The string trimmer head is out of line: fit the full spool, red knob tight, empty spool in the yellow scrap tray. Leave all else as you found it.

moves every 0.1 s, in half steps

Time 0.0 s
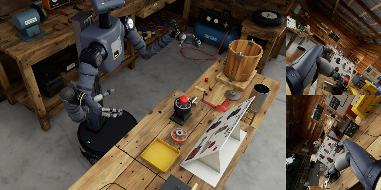C542 R479698457593497537537525410096t515488623i521606624m504606625r487607622l472604602e419766497 L580704595488505401406531513096t515512623i521394624m504394625r487393622l472396602e518772670

hold
B501500496
B503500487
B506500473
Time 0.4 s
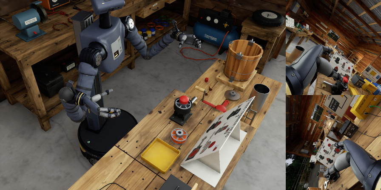C542 R477697457593497536535525410096t515488623i521606624m504606625r487607622l472604602e418766497 L580704593486505401406531515096t515512623i521394624m504394625r487393622l472396602e519772668

R499502498 L501500496 B508500460
B511499449
B513499440
R498500500 L499500498 B515499434
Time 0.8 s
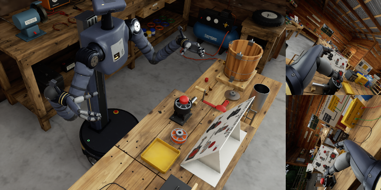C542 R458698451598497521522525406096t515488623i521606624m504606625r487607622l472604602e406766500 L581704569472505404409531529096t515512623i521394624m504394625r487393622l472396602e532771654

B516499429
B516499426
B516499426
B516499429
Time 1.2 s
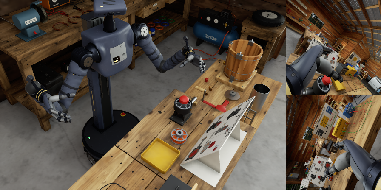C542 R426698447600497497497525403096t515488623i521606624m504606625r487607622l472604602e390766507 L574704531449505414420531550096t515512623i521394624m504394625r487393622l472396602e546772629

L500500500 B514499434
B513499441
B511499451
B508499462
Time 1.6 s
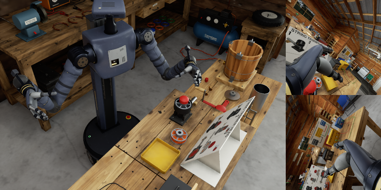C542 R404698449598497480481525405096t515488623i521606624m504606625r487607622l472604602e378766515 L565704507435505424429531563096t515512623i521394624m504394625r487393622l472396602e554772606

R502498500 L501500502 B506500474
L501498504 B503500486
R504500501 L503500505
hold
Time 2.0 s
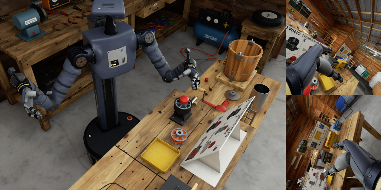C542 R399698450597497476477525406096t515488623i521606624m504606625r487607622l472604602e375766518 L562704502432505427432531566096t515512623i521394624m504394625r487393622l472396602e555772600

hold
hold
hold
hold
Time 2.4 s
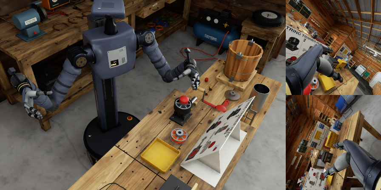C542 R399698450597497476477525406096t515488623i521606624m504606625r487607622l472604602e375766518 L562704503432505427432531566096t515512623i521394624m504394625r487393622l472396602e555772600

Li501500500r500511501l500502501
Li502500500m501500500r500542494l502524507
Li502500500m502500500r502563467l506554496
Lr503549448l507560468
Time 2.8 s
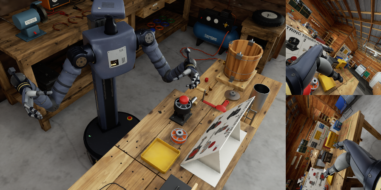C542 R399698451597497476477525406096t515488623i521606624m504606625r487607622l472604602e375766518 L562704503432505427432531566096t515512623i523395624m505394625r489451601l476440605e555772600

Lr502521458l505536455
Ll501510466
Ll500499485
Lt500499500i500502501m500501500r500499495
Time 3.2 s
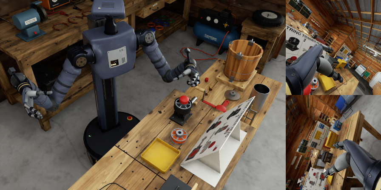C542 R399698451597497476477525406096t515488623i521606624m504606625r487607622l472604602e375766518 L562704503432505427432531566096t515512623i523395624m506394625r490461570l478462562e555772600

L505504505509500496500t500491501i500512501m500509500r500499496l500499497
L512510511521500491500t500488501i500514501m500512500
L522516518535500482500t500486501i501511500m500512500
L531522524547500475500t500497501i501498500m500501500l501500500
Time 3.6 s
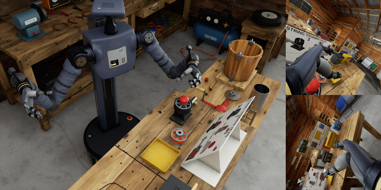C542 R399698451597497476477525406096t515488623i521606624m504606625r487607622l472604602e375766518 L565707505433522429434526570078t515500624i523409626m506406625r490460566l478461560e563766604

L535526527555502470500t500489501i500504500m500505500r500500499l501500499e586420527
L535528527558504467500t500496500i500503500r501500500l501500500e578412517
L533528525556506464500t500500499r501500500e569410511
L532528522552510463500t500503499r500500501e555414501
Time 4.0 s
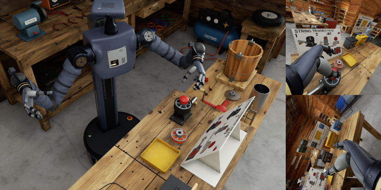C542 R399698451597497476477525406096t515488623i521606624m504606625r487607622l472604602e375766518 L574715512444568453442508581070t515495625i524411626m506410625r491460566l479461559e580748608

L526524519544510470500t500489500i499507500m500507500r499500498l500500499e539432493
L519516515532506477500t500498500i500501500m500502500r499500500l499500500e525454490
L510508509518504486500t500491500i500503500m500505500r500500499l500500499
L503502503t500505500i500497500m501498500r500500501l500500501
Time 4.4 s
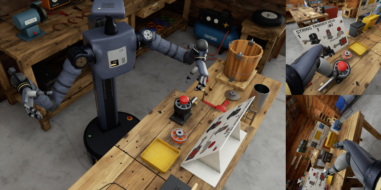C542 R399698450597497476477525406096t515488623i521606624m504606625r487607622l472604602e375766518 L578719515454584471446500584059t515488625i524414626m506415625r490460565l479461559e587737607

hold
Lm500497500
hold
L500500500500500498500
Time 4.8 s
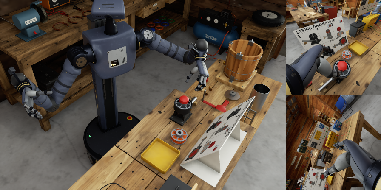C542 R400698451597497476477525406096t515488623i521606624m504606625r487607622l472604602e375766518 L578719515454584470446500584067t515494625i523412626m506412625r490460566l478461560e587737606

L499502498503504497500
L490508491508512485500
L480518483515524473500
L468528472521538456500
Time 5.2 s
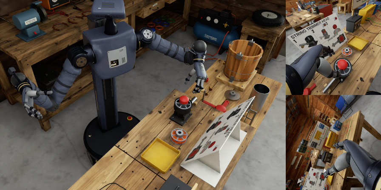C542 R400698451597497476477525406096t515488623i521606624m504606625r487607622l472604602e375766518 L575723513465592483458500591067t515494625i523412626m506412625r490460566l478461560e587735603

L461538468522548444500
L462552470516554444500
L468562478509554455500
L483560492502542474500e491522504
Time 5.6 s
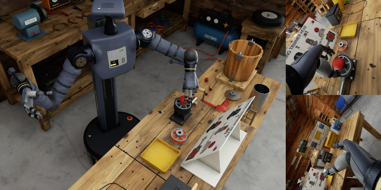C542 R399698450597497476477525406096t515488623i521606624m504606625r487607622l472604602e375766518 L569733508497600500492500600067t515494625i523412626m506412625r490460566l478461560e587732594

L496548499500530492500
L500526500
L500508500498504501500
hold
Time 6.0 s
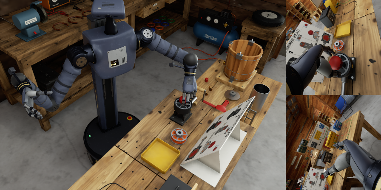C542 R400698450597497476477525406096t515488623i521606624m504606625r487607622l472604602e375766518 L569740508500600500506500600067t515494625i523412626m506412625r490460566l478461560e586735596

hold
L501502502t500497500i500503500m500505500
L501506502502500500500t500493500i500507500m500509500
Lt500490500i500510500m500512500
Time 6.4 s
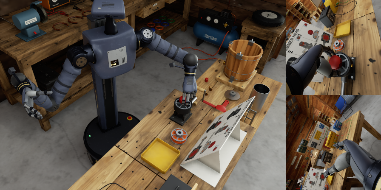C542 R400698451597497476477525406096t515488623i521606624m504606625r487607622l472604602e375766518 L569740508500600500506500600056t515489625i523417626m506419625r490460566l478461560e586736597

L500502500t500490500i500511500m500512500
Lt500490500i500510500m500505500
Lt500502500m500500499
Lt500495499i500503499m500504499
Lt501482496i499509498m500511497r500500497l501500498
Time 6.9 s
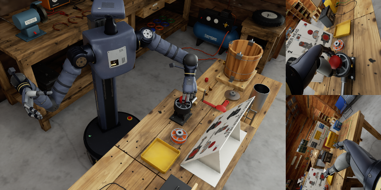C542 R399698450597497476477525406096t515488623i521606624m504606625r487607622l472604602e375766518 L569741508500600500506500600046t515485625i524425626m506424625r490460566l478461560e586736597

Lt502470492i498515496m500516495
L500498500500492500500t503468491i498516496m500516495r500500497l501500497
L500498500500454500500t503467491i498518496m500518495r500500497
L500498500500412500500r500500497l501500498e494504474
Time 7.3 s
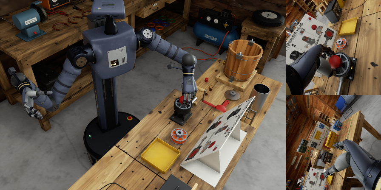C542 R400698451597497476477525406096t515488623i521606624m504606625r487607622l472604602e375766518 L569741508500600500482500598042t515483624i524426625m506426625r490460562l479461556e586736597

L498498500500394500500t503468491r500500497l500500498e500484459
L498498500500394500500t502470492i498516496m499516495r500500497l500500498e509450453
L498498500500408500500t503473493i498514497m499515496l500500498e510438451
L498498500500422500500t503475494i499513497m500514496r500499497l500499498e506438450
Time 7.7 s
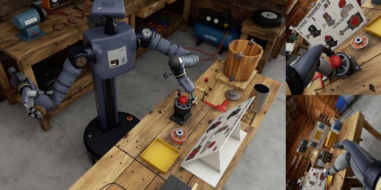C542 R400698451597497476477525406096t515488623i521606624m504606625r487607622l472604602e375766518 L569741508500600500425500566042t514483624i524426625m506426625r490460559l479461554e587728588

L499498498502430500500t503477495i499512498m500513497l500499498e509418455
L497498497502432500500m500512497e510382459
L499498498502430500500t504478496i498511498r500499499l500499499e502366459
Re501498502 L498498500502426500500t505481497i498509498m500511497e488374456
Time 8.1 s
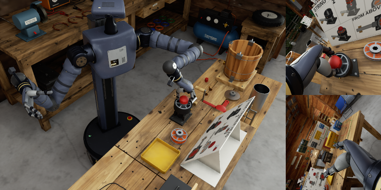C542 R400697451597497476477525406096t515488623i521606624m504606625r487607622l472604602e375766518 L569741508500600500401500511042t513484624i524426625m506426626r490459557l478459552e588706579

L498500500501414502500t502492499i500504499m500504499e470382445
L500498498501398502500t499500500i501500500m500499500r500501500l500501501e456394438
L500498498502390500500t499501500i500499500e449414440
L500498498500390500500e451440447
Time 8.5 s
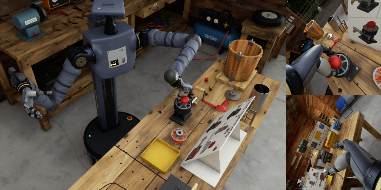C542 R399698451597497476477525406096t515488623i521606624m504606625r487607622l472604602e375766518 L569741508500600500415500448046t512485624i525425625m506424626r490460557l478460552e580683567

L500498500500390502500t503498500i499501500m501501500r500500505l501501504e457458457
L500498500500390502500t504493500i499504500m501504499r500500508l501501507e465476465
L500498500500390502500t503488499i499506499m500506498r500499505l501500504e474484473
L500498500500390502500t503484498i499508499m500508498r499499499l500499498
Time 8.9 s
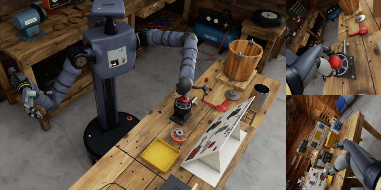C542 R399698451597497476477525406096t515488623i521606624m504606625r487607622l472604602e375766518 L569741508500600500482500402045t513484624i524425626m506424625r491460564l479461558e572677559

L500498498500390500500t502486498l501500497e504512501
L500498500500390502500t502489499i499506499m500506499r500500497l501500498
L500498500498392501500t502491499r500499497l500499498
L500498498498392501500t501493499i500505499m500505499l500500498
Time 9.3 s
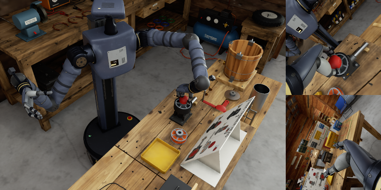C542 R399698450597497476477525406096t515488623i521606624m504606625r487607622l472604602e375766518 L569741508501600500560500420044t513483624i524425626m506424626r490459560l479460554e576680562

L500498498500390502500t501494499i500504499m500504499r500499498l500499498
L502498499498390501500
L502498500498390501500i499505499m499505498
L500498500498390501500m499506499
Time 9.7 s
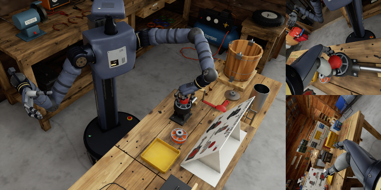C542 R399698451597497476477525406096t515488623i521606624m504606625r487607622l472604602e375766518 L569741508501600501600499501045t513483624i525424625m506424625r490458558l479459553e585680578

L500498498498390500500t500497500i500502500m500502500
L502498499498392500500t500501500i500499500m501499500
L502498500496426501500t500502500i500498500m501497500e512492569
L500498500496472501500t500503500i500497500m500497500
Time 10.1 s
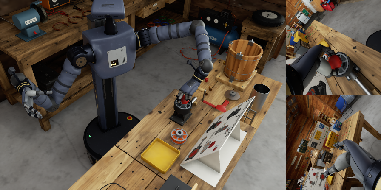C542 R399698451597497476478525406096t515488623i521606624m504606625r487607622l472604602e375766518 L569740509500600501581499559048t513485624i525422625m507422626r490458558l479459553e589676596

L500498498498494501500t500504500i500496500m500496500
Lt501505500i499494500m500495500r500501502l500501502
Lr500503503l501502503
Li499498500r500503504l501503503
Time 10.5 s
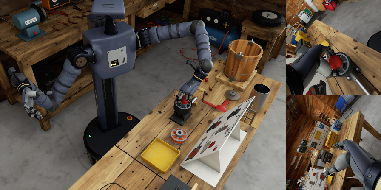C542 R399698450597497476477525406096t515488623i521606624m504606625r487607622l472604602e375766518 L569740508500600500579500561058t514490624i524417625m507417626r490460560l479460554e589676598

L500500500500524498500t501500500r500502503l501502503
L500502500500566498500t501500500r500500502l500500502
L500502498500592500500r500500502l500500501
L500500498502600500500l500500501
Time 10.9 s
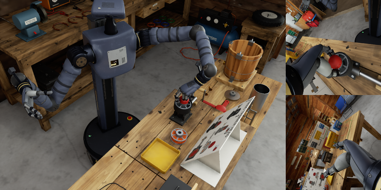C542 R400698450597497476477525406096t515488623i521606624m504606625r487607622l472604602e375766518 L569740508500600499599500514059t515490624i524416625m507416626r490461564l479462557e588680588

L498498500502604500500r500500502l500500501
L498498501500604500500r500499501
L498500500500602500500r500499501l500499501e458502418
L500500500502602499500
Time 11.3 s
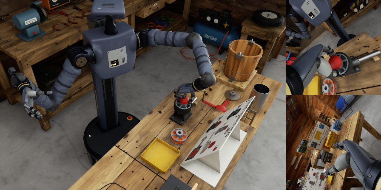C542 R400698451597497476477525406096t515488623i521606624m504606625r487607622l472604602e375766518 L569740508499600499580500440059t515490624i524416625m507416626r490461565l479461559e581683569

L500500500500604498500r500499501l500499501
L498500500500604498500e462480454
L500498500500602498500e465466467
L500498500500602498500e468456480
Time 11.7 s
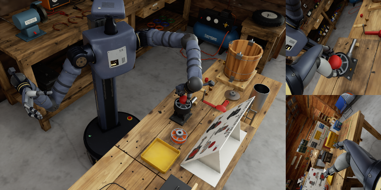C542 R399698450597497476477525406096t515488623i521606624m504606625r487607622l472604602e375766518 L569740508499600499515499401059t515490624i524416625m507416626r491460566l479461559e573679559

L500498502500602498500
L500498502500602498500e488462507
L500498500500602498500
L500498500500602498500
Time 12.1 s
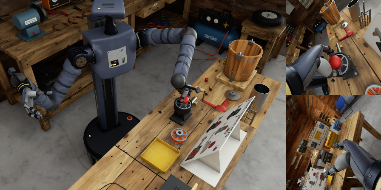C542 R399698450597497476477525406096t515488623i521606624m504606625r487607622l472604602e375766518 L569740508500600500440500420059t515490624i524416625m507416626r491460566l479461559e570670561

L500498500500600500500
L500500500500600500500
L500500502500602500500
L500498502500602500500
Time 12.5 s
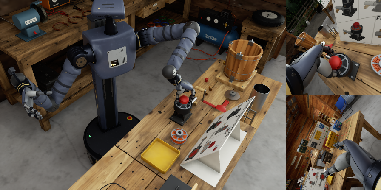C542 R399698450597497476477525406096t515488623i521606624m504606625r487607622l472604602e375766518 L569740508500600500403500475059t515490624i524416625m507416626r491460566l479461559e576666571

L500498500500600500500
L502500500500600500500
L502500500500602500500
L501500502500602500500
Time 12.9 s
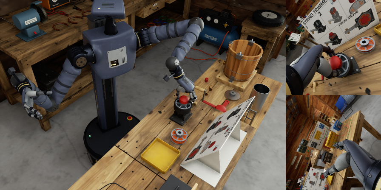C542 R399698451597497476478525406096t515488623i521606624m504606625r487607622l472604602e375766518 L569740508500600501419500559059t515490624i524416625m507416626r491460566l479461559e585669589

L500500502500598502500e530530590
L500500500500594502500
L502500500500590502500t500495500i500505500m499505500
L504500501500580502500
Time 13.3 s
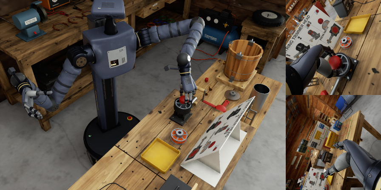C542 R399698451597497476477525406096t515488623i521606624m504606625r487607622l472604602e375766518 L568740509501600501477499597054t515488624i524419625m506419626r491460566l479461559e590676606

L502500499500574502500t500495500i500505500m500505500
L502500499498556501500t500496500i500505500m500505500e505516514
L502500499498526501500t500496500
L500498500500490500500t500494500m500503499
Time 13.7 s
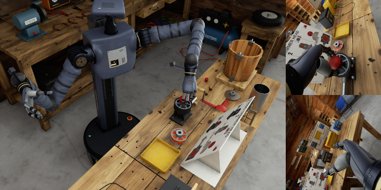C542 R400698451597497476477525406096t515488623i521606624m504606625r487607622l472604602e375766518 L569740508500600500510500600048t516486624i524423626m506423626r491460566l479461559e591679609

L500500500502454500500t500484498i499506499m500506498r500500497l500500498e499496494
L500500500500434500500t502474495i499511498m500511497l501500497e502508484
L500500500500420500500t502476495m500511497r500500497e505520470
L500500498500408500500i499512498m500512497r500500497l501499498
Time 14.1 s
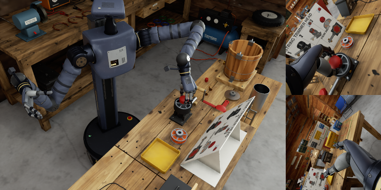C542 R400698451597497476477525406096t515488623i521606624m504606625r487607622l472604602e375766518 L569740509500600500457499590044t514483624i524424625m506423625r491460562l479461557e592681605

L500500498500400500500t503481496i498511498m500511497l500500498
L500500498500396500500t503483497i498509499m500509498r499500497l500500498
L500500498500394500500t503484497i498508499r499500497l500500498
L500500500502394499500t503485498i499507499m500507499l500499498e462470402
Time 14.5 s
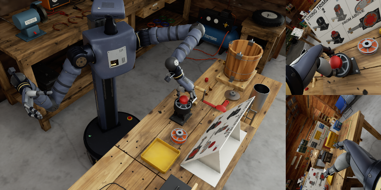C542 R399698451597497476477525406096t515488623i521606624m504606625r487607622l472604602e375766518 L569739508499600499409500542045t514484624i524424625m506424625r490460559l479460554e588677588

L500500500502394499500r500499498l500499498
L500500500502394500500t502486498r500499498l500499498e453476414
L500500500502396500500i499506499m500506498e445464423
L500500500502394500500t503487498r500499499l500499499e447474431
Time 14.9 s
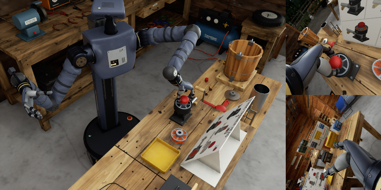C542 R399698451597497476477525406096t515488623i521606624m504606625r487607622l472604602e375766518 L569739508500600499406500465045t514484624i524424625m506424625r490459557l478459552e577671570

L500500498502394500500l500499499e458494442
L500500498502394500500r500498499
L500500498500394502500t503486498i499507499
L500500500500394502500m500508499
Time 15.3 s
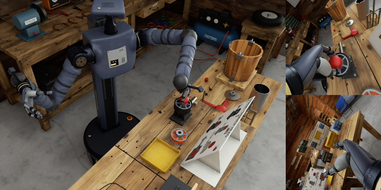C542 R399698451597497476477525406096t515488623i521606624m504606625r487607622l472604602e375766518 L569739508500600500470500405045t514484624i524424625m506423625r490457556l478458551e571673560

L500500500500394502500t504485498i499508499e499522487
L500500498500394502500
L500500498500394502500
L502500500500394502500t503487498
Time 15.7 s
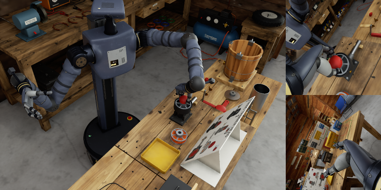C542 R399698451597497476477525406096t515488623i521606624m504606625r487607622l472604602e375766518 L568739508501600500547500412045t516484624i524424626m506424626r490457556l478458551e573678559

L502500500498394501500
L502500500498394501500t502488498i499507499m500507498e539496561
L502500500498394501500m500506498
L502500499498394501500
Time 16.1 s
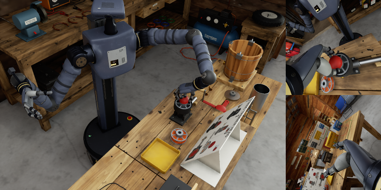C542 R399698450597497476477525406096t515488623i521606624m504606625r487607622l472604602e375766518 L568739508501600500596499472045t516484624i524424625m506424625r490457556l478458551e581678571

L502500500498394501500t502487498
L502498500498394501500t502485498i499508499m500507499e533492601
L502498500498394501500t501493499i499504499m500504499e529498602
L502500500498392501500t501500500i500499500m500501500
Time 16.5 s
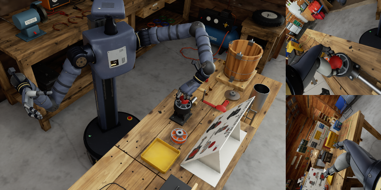C542 R399698450597497476478525406096t515488623i521606624m504606625r487607622l472604602e375766518 L569739508501600501587499549046t515484624i524423625m506423625r490457556l478458551e588676591

L502498500498416501500t500502500i500498500m500499500e506482569
L500498500498460501500t500503500i500498500m500497500
L500500498498490501500t501504500i500497500m500497500
Lt500505500i500494500m500495500r500501502l500501501
